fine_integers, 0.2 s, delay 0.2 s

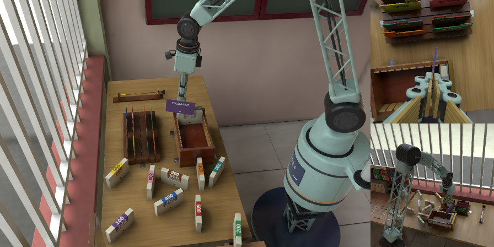R 636 -242 244, 8 -1 -100, -25 -97 -1, 1. Base. Camera 798 876 1156, -12 -71 -69, -99 14 2
63642,-24217,24415,31138,-3885,1261,69,0,0,0

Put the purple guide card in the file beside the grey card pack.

58708,-26218,22984,31400,36,1135,13,0,15,0
